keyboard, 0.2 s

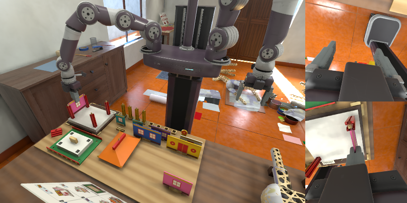R -446 515 740, 0 100 0, -91 0 42, 2. L 459 401 586, 0 100 -1, -91 1 41, 94. Base. Camera 1384, 1 58 82, 100 -1 0

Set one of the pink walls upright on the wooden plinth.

R> f9 x2
